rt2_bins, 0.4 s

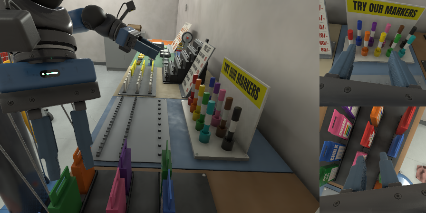R 350 -377 173, 22 -38 -90, -86 -51 0, 27. L 442 76 227, 90 -12 -41, -13 -99 0, 60. Base. Camera 453 -543 346, 2 88 -47, 100 0 5

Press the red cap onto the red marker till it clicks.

1 128 128 128 128 128 128 182 128 128 128 128 128 128 93 128 128 128
